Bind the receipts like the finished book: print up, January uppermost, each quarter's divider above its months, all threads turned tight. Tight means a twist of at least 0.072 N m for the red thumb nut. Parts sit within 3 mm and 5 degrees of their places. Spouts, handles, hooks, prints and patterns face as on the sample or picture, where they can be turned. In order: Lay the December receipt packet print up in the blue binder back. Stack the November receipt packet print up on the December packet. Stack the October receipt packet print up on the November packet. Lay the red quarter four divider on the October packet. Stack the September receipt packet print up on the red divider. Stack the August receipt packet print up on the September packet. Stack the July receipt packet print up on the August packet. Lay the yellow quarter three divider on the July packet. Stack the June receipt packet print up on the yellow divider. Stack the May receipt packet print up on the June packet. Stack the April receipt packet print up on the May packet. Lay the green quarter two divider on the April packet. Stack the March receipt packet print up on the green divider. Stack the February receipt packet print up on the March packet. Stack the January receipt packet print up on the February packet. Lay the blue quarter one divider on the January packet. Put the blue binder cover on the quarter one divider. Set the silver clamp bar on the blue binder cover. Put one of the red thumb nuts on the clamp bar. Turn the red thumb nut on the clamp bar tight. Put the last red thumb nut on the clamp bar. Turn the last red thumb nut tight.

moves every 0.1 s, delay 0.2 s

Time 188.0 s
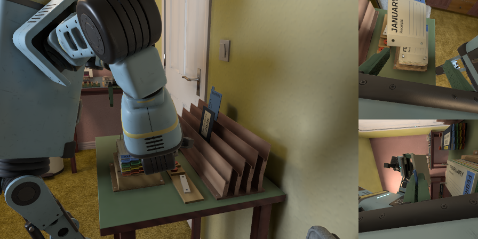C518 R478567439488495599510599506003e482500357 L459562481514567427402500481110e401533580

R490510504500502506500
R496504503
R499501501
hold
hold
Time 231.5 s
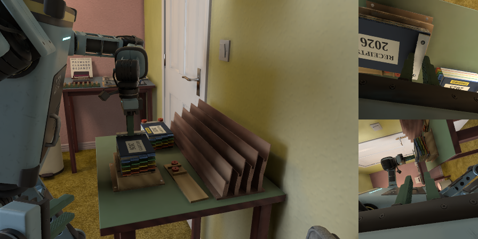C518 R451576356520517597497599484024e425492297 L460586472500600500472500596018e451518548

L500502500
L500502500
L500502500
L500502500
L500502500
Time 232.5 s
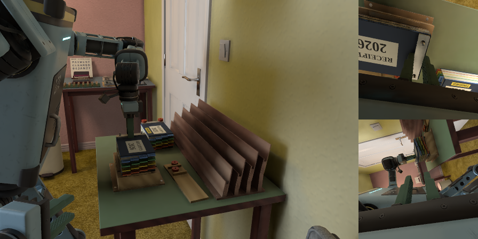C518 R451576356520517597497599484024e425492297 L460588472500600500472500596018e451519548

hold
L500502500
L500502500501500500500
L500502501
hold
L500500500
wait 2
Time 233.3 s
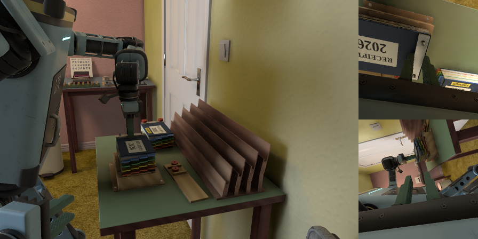C518 R451576356520517597497599484024e425492297 L460588472500600501472499596018e451519547

hold
hold
L500500500500500500521
hold
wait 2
L500499500500498500500
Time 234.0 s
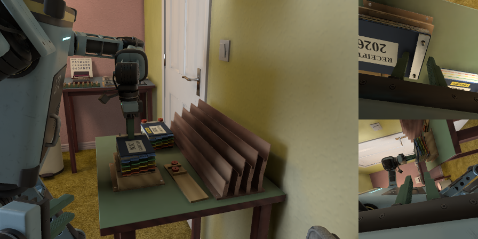C518 R451576356520517597497599484024e425492297 L460588472500600501472499596039e451519547

L500493500500492500500
L502486499500485500500
L508482497500476500500
L517484494500469500500
L532491489499467500500
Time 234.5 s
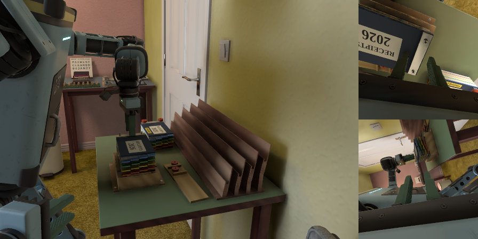C518 R451576356520517597497599484024e425492297 L462582471500600501451499587039e452517547

L544499485499466500500
L548507483500466500500
L547514483500467500500
L543524485500467499500
L536533488500467499500
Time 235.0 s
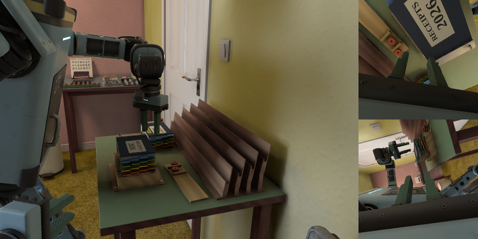C518 R451576356520517597497599484024e425492297 L484583464499600500408499540039e458520536

L530541490500466499500
L523543492499468499500
L516537495499475499500
L510527497500483499500
L505514498500491499500
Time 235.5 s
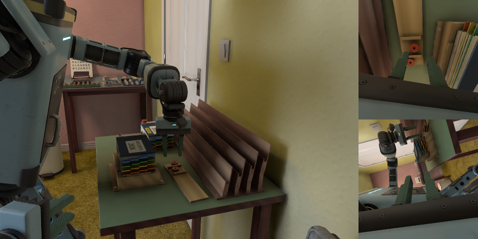C518 R451576356520517597497599484024e425492297 L499603459499600500402499482039e460533524

hold
hold
hold
L500505501
L500509502
L499512501
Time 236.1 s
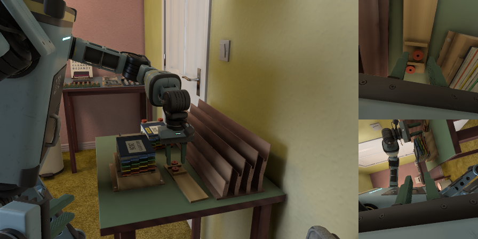C518 R451576356520517597497599484024e425492297 L500607458500600500403500474039e459535522

L500513501501501500500
L500511501
L500507500
L500504500
hold
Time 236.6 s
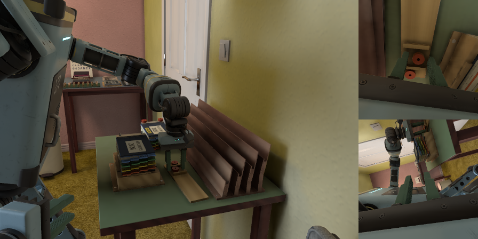C518 R451576356520517597497599484024e425492297 L500613459500600501403500475039e459538521

hold
L500500500500500500480
hold
hold
hold
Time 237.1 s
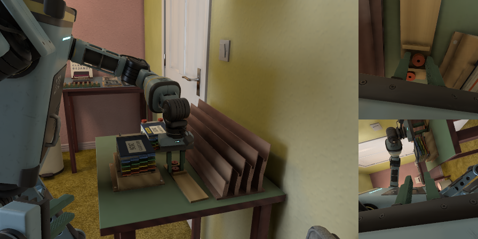C518 R451576356520517597497599484024e425492297 L500614459500600501403500475023e459538521

L500498500
L500491500
L498482500
L489469502
L480460505500499500500e500477521
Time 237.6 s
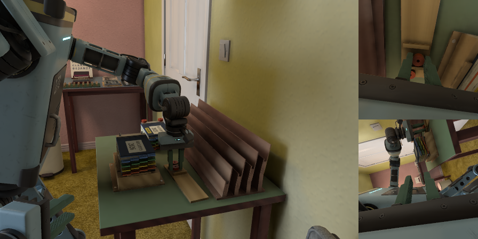C518 R451576356520517597497599484024e425492297 L499610459500600500403500475023e459536522

L474457507
L470459507500499501500
L465464508
L460470509500499501500
L455477510
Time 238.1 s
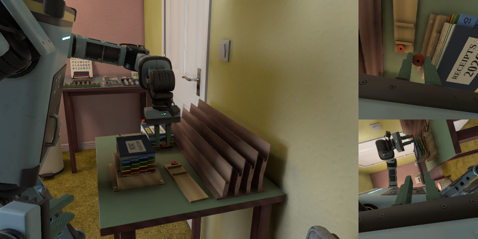C518 R451576356520517597497599484024e425492297 L485588462501600500404501473023e458525534

L452483511500499501500
L451488512
L452491511501499501500
L460493509
L471495507
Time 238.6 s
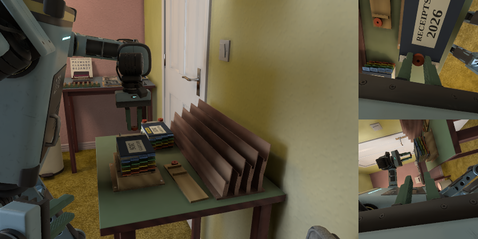C518 R451576356520517597497599484024e425492297 L460578468501600500404501472023e452522545

L485498503
hold
hold
L500500500
L500501500
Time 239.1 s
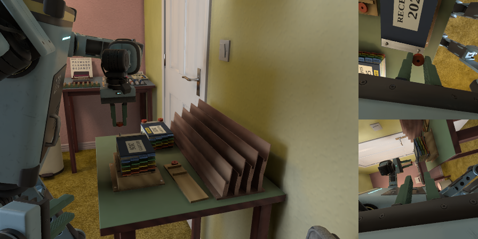C518 R451576356520517597497599484024e425492297 L452577470500600500404500471023e451522547

L500506499
L500511499
L500512499
L500511500
L500507500
L500504500
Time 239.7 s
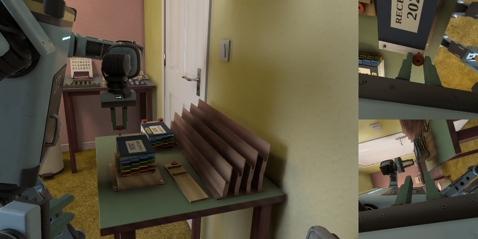C518 R451576356520517597497599484024e425492297 L452581469500600500404500472023e451525546

hold
hold
hold
L500500500500491500500
L500501500500475500500
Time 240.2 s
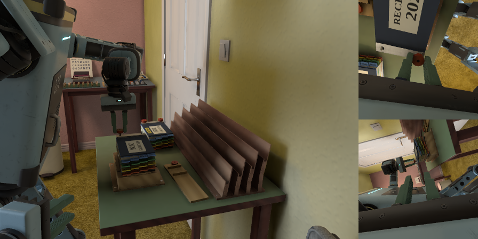C518 R451576356520517597497599484024e425492297 L452583469500600500404500472023e451525546

L500502500500464500500
L500502500500460500500
L500502500500460500500
L500502500500460500500
L500501500500461500500
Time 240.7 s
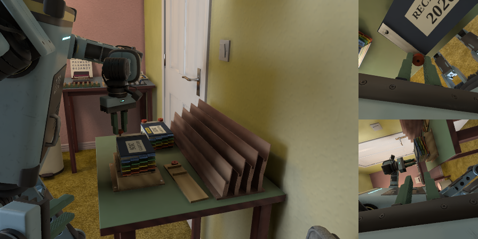C518 R451576356520517597497599484024e425492297 L452584469500600500440500420023e449531546

L500501500500461500500
L500501500500461500500
L500502500500460500500
L500502500500461500500
L500502500500461500500
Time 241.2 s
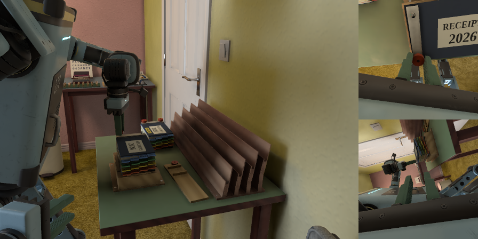C518 R451576356520517597497599484024e425492297 L452585469500600500511500401023e447537546

L500502500500460500500
L500502500500460500500
L500501500500460500500
L500501500500461500500
L500501500500475500500
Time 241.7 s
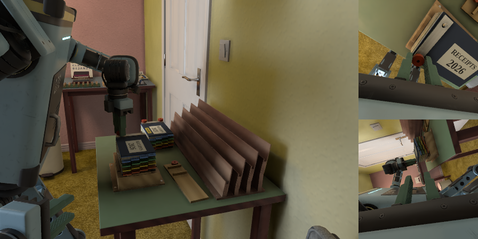C518 R451576356520517597497599484024e425492297 L452585470500600500575500434024e444544545

L500501499500491500500
hold
hold
L501501500500507500500
L501501500500522500500
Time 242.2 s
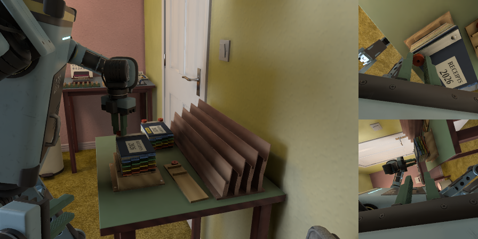C518 R451576356520517597497599484024e425492297 L452585470500600500588500452022e443546544

L501501500500534499500
L500501500500539499500
L500501500500540500500
L500501500500540500500
L500501500500539500500
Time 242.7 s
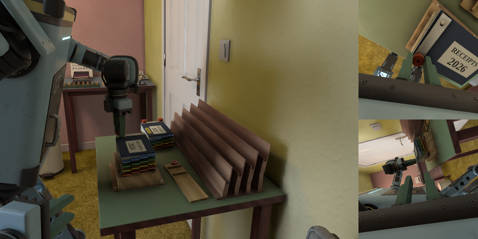C518 R451576356520517597497599484024e425492297 L452585470500600500547500412022e445542545

L500502500500539500500
L500501500500539500500
L500501500500539500500
L500501500500539500500
L500501500500538500500
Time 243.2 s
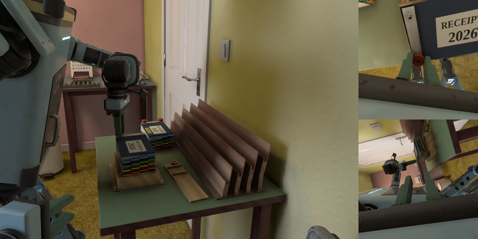C518 R451576356520517597497599484024e425492297 L452585469500600500475500403022e447536546

L500501501500538500500
L500502501500538500500
L500502501500539500500
L500501501500539500500
L500501501500538500500
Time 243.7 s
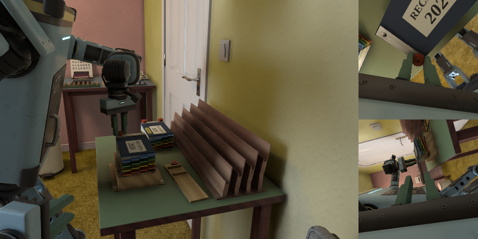C518 R451576356520517597497599484024e425492297 L452585469500600500416500445022e449532547

L500501501500538500500
L500501501500538500500
L500501501500539500500
L500501501500539500500
L500501501500539500500
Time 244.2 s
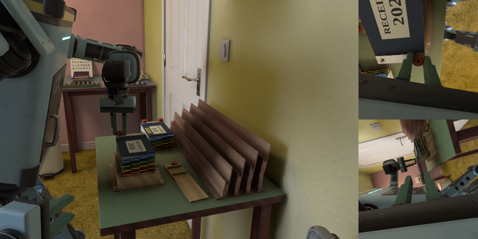C518 R451576356520517597497599484024e425492297 L452585469500600500401500515022e450527547

L500501501500538500500
L500501501500538500500
L500502501500538500500
L500501501500539500500
L500501501500539500500
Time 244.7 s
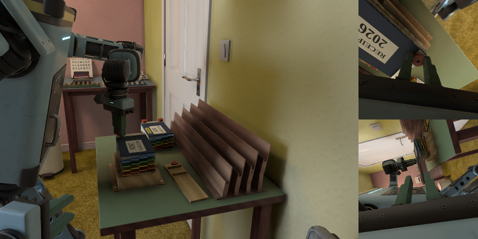C518 R451576356520517597497599484024e425492297 L451585470500600500436500577022e451523547

L500501500500538500500
L501502500500538500500
L501501500500539500500
L501501500500538499500
L501501500500538499500
